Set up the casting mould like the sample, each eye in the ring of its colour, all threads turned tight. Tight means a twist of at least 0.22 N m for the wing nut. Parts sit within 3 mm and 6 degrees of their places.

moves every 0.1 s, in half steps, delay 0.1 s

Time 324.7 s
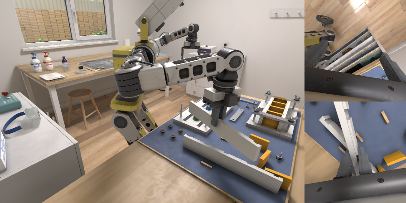C525 R552583376500600499594500534014e482543367 L569570575500600500600500497110e520539622

R515488630502552500500
R515492630502552500500
R515500630502554500500
R517504630502554500500
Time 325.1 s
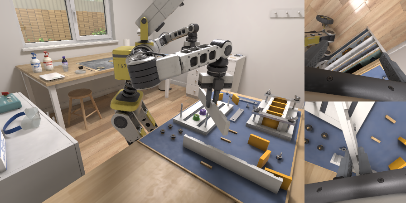C525 R556580406500600499600500492014e497535370 L569570575500600500600500497110e520539622

R517514628502552500500e587462532
R516528626502550500500
R516542620502548500500
R514554614502546500500
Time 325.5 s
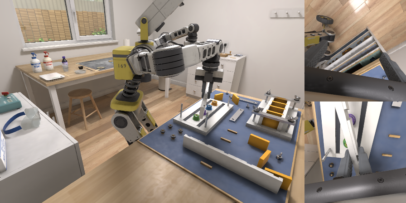C525 R558583430500600499591500459014e511530375 L569570575500600500600500497110e520539622

R512556594502538500500
R509554570502528500500
R505552538502516498500
R502548514
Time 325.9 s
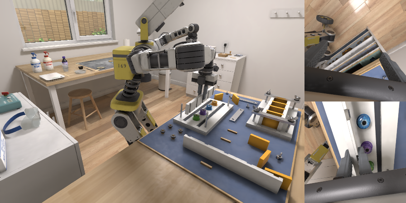C525 R560596450500600500576500435014e529531387 L569570575500600500600500497110e520539622

R500530502
hold
hold
hold
